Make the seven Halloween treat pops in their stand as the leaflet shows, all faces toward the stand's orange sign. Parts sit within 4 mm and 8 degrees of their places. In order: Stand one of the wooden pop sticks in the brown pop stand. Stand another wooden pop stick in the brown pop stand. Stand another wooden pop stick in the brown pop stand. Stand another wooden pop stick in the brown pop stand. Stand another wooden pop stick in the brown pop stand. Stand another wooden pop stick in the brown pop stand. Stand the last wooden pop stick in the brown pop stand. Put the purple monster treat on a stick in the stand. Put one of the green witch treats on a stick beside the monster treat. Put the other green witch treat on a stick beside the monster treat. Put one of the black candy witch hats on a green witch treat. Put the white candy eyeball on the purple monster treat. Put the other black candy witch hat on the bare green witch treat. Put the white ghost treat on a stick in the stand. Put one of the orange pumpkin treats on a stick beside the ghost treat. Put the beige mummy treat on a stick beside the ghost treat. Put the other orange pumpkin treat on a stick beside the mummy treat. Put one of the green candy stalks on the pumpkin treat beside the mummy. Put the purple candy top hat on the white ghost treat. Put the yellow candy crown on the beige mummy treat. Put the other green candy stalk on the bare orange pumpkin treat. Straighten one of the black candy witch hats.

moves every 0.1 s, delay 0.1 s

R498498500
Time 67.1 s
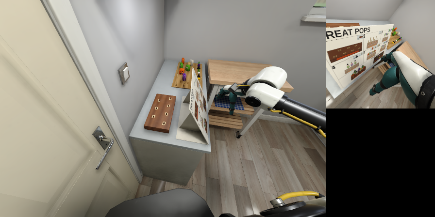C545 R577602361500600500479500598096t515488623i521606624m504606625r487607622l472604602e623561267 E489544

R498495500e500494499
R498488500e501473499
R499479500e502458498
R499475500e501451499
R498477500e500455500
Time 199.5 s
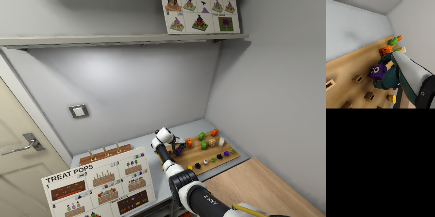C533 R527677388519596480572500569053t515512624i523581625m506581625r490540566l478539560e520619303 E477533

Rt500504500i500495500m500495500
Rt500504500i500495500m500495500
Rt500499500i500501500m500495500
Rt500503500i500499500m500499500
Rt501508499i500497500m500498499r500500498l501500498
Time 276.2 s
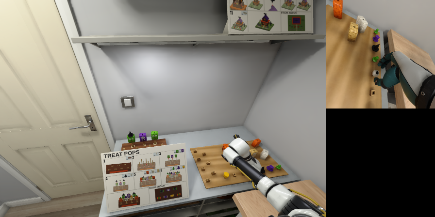C533 R623676352499600500597501477038t515520624i523573625m507574625r490540566l479540560e598611277 E477533

hold
R499501499
hold
hold
hold
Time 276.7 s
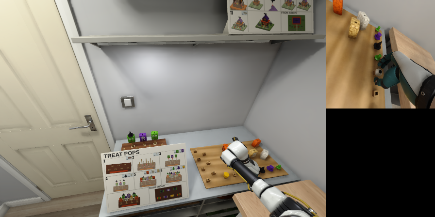C533 R623680352500600500597500477038t515520624i523573625m507574625r490540566l479540560e594614278 E477533

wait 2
Rt500505500i500495500m500495500
hold
Ri500495500m500495500
Rt500504500i500495500m500495500
Rt500504500i500495500m500495500
Rt500504500i500495500m500495500
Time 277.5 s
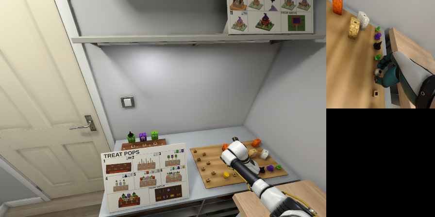C533 R623680352500600500597500477027t515525624i523567626m507567625r490540566l479540560e594614278 E477533

Rt500499500i500494500m500495500
Ri500499500m500495500
Rm500495500
Rt500503499i500497499m500500499
Rt500507499i500495499m500500499r500500498l500500498
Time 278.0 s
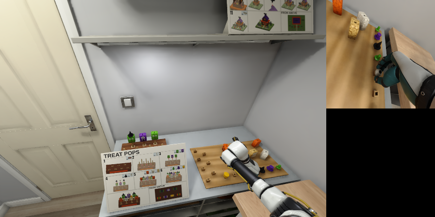C533 R624680352500600500597500477022t515525625i524563626m507560626r490540566l479540560e594614278 E477533

Rr500500497
Ri499497499m499498499l500500497
Rr500500497
Rr500501498l500500498
Rr500501498
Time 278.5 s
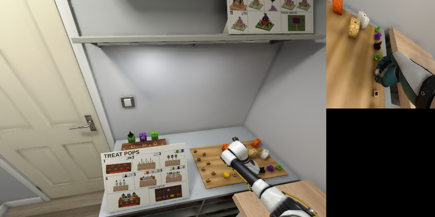C533 R623680352500600500597500477019t515527624i524561625m506561625r490540563l479540557e594614278 E477533

hold
R499496500
R499485500
R499471500
R495455501500498500500
R487447503500495500500
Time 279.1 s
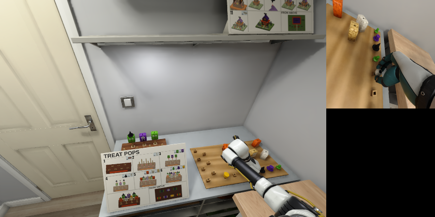C533 R623675352500600500597500477019t515527624i524561625m506561625r490541561l478540555e598610277 E477533

R470450508500487500500
R452460514499480501500i500496499m501499500l500501499
R440473518499475501500r500500499
R435483520500474500500
R433489521500472500500
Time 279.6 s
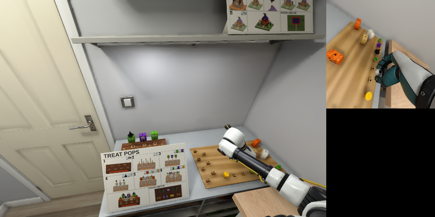C533 R607655357500600500600500501019t515527624i524561625m507561625r490541561l478540555e605600279 E477533

R432490522500472500500
R433489522500472500500
R433490521500472500500
R433490520500471500500
R433490520501471500500
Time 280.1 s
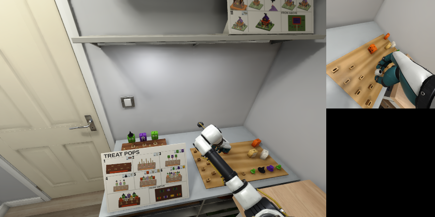C533 R575650367500600500589500546019t515527624i524561625m507561625r490541560l478541555e578625282 E477533

R433490520501472500500t502506499i499496499
R434490520500472500500
R434490520500472500500
R434489521500472501500
R434489520501472501500
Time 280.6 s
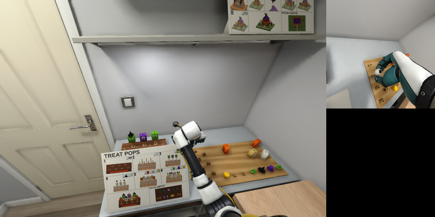C533 R543645377500600499557500582019t515527625i524561626m507561625r490541560l478541555e548632287 E477533

R434489520501472500500
R434489519501472500500
R434489519500472500500
R435489519500472501500
R435489520501472501500
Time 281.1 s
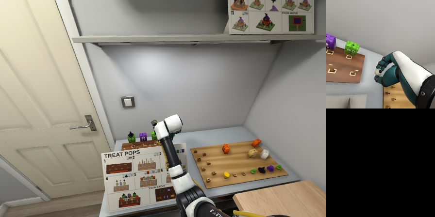C533 R507640388501600499507501600019t515527625i524561626m507561625r490541560l478541555e520625295 E477533

R435489520501472501500
R436489519501473501500
R439489517500474501500
R445490515500476501500
R456492512500481501500
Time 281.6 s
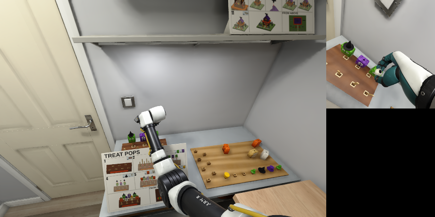C533 R479636396500600500466500594019t515527625i524561626m507561625r490541560l478541555e508614302 E477533

R469494509501487501500
R483496504501493500500
R494498500
hold
R501499498500500501500
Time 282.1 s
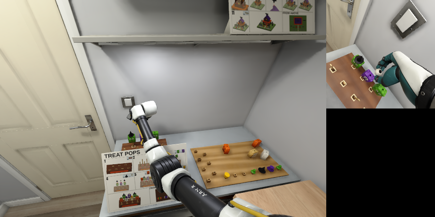C533 R465634400501600500447500585019t515527625i524561626m507561625r490541560l478541555e503605308 E477533

R500498499
hold
hold
hold
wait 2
R500499498
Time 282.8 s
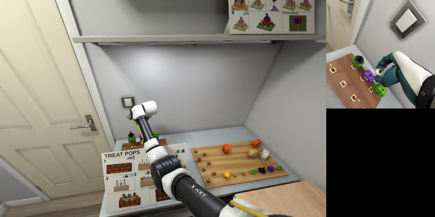C533 R465634401500600500447500585019t515527625i524561626m507561625r490541560l478541555e503605308 E477533

hold
hold
R500498498
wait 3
R499507497502500501500
R499515495504500501500
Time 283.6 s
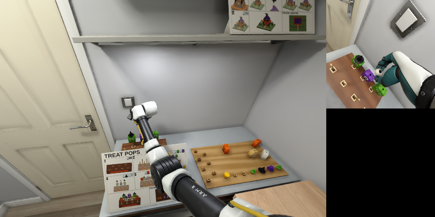C533 R465634400500600500447500585019t515527625i524561626m507561625r490541560l478541555e504605308 E477533

R498519495504500501500
R498515497503500501500
R499509498
hold
hold
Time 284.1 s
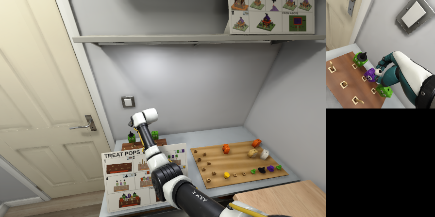C533 R465642400498600505447495585019t515527625i524561626m507561625r490541560l478541555e504610304 E477533

hold
R500499499
R500501499
R500503499
R500505499
R500505500
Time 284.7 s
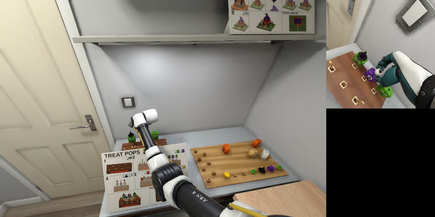C533 R465643400498600505447495585019t515527625i524561626m507561625r490541560l478541555e505610304 E477533

R500504501
R499502502
R499503501
R499502500
R500500499
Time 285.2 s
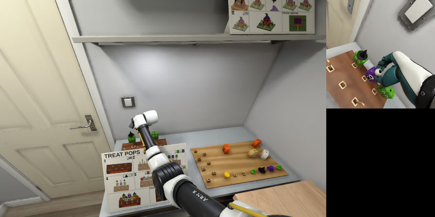C533 R465646401498600505447495585019t515527625i524561626m507561625r490541560l478541555e505610304 E477533

hold
hold
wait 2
Rt500502500i499498500m500499500
Rt500499500i500499500m500499500
Rt500498500i500502500m500502500
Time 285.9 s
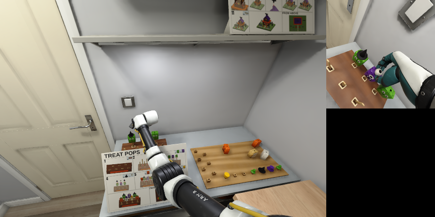C533 R465646401498600505447495585020t515527625i524562626m507561625r490541560l478541555e505610304 E477533

Rt500496500i500504500m500505500
Rt500493500i500511500m500511500r500500502l500500501
Rt500496500r500499503l501499503
Rt500499500i500505500m500505500r500499504l501498503
Rl501499503
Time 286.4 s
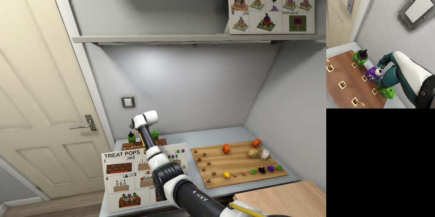C533 R465646401498600505447495585036t515520625i524572626m507572625r490540562l479540557e505610304 E477533

Rr500500502l500500502
Rr500500502
R499491499l500500501
R499479499
R503463498500502500500
R511452495500504500500
